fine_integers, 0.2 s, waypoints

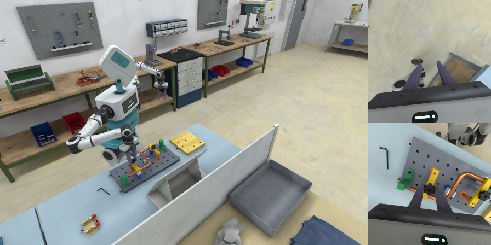R 346 -372 141, 1 0 -100, 27 96 0, 35. L 201 470 182, 0 0 -100, 98 17 0, 50. Base. Camera 1021 -1233 1147, -27 78 -56, 95 32 -2
34618,-37249,14144,4329,31032,-5,3499,20123,46992,18249,20189,24043,7,5001,0,0,0

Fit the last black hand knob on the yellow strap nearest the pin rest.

34736,-37354,13244,4336,31157,100,30,20146,46987,18302,20191,24042,4,5001,-1,1,2
